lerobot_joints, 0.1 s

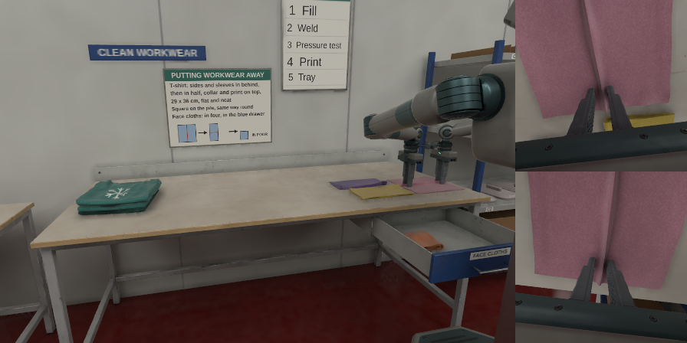R joints 76 40 -96 89 78 -75 -39, 640 -258 816, 1 0 -100, 100 0 1, 22. L joints 74 4 -93 70 76 -80 -21, 639 -64 816, 0 0 -100, -100 -1 0, 22. Torso joints 744. Base. Camera -725 997 1285, 95 -19 -24, -20 -98 -2
{"right_j1.pos": 75.6, "right_j2.pos": 39.9, "right_j3.pos": -95.6, "right_j4.pos": 89.3, "right_j5.pos": 78.3, "right_j6.pos": -74.9, "right_j7.pos": -38.5, "right_grip.pos": 18, "left_j1.pos": 73.9, "left_j2.pos": 3.6, "left_j3.pos": -93.1, "left_j4.pos": 70.3, "left_j5.pos": 75.8, "left_j6.pos": -80.5, "left_j7.pos": -21.3, "left_grip.pos": 18, "t1.pos": 743.6, "forward.pos": 0.0, "left.pos": 0.0, "turn_left.pos": 0.0}

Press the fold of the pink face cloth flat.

{"right_j1.pos": 75.5, "right_j2.pos": 39.7, "right_j3.pos": -95.9, "right_j4.pos": 89.0, "right_j5.pos": 78.0, "right_j6.pos": -75.0, "right_j7.pos": -38.4, "right_grip.pos": 14, "left_j1.pos": 73.7, "left_j2.pos": 3.5, "left_j3.pos": -93.2, "left_j4.pos": 69.9, "left_j5.pos": 75.7, "left_j6.pos": -80.3, "left_j7.pos": -21.7, "left_grip.pos": 14, "t1.pos": 743.1, "forward.pos": 0.0, "left.pos": 0.0, "turn_left.pos": 0.0}
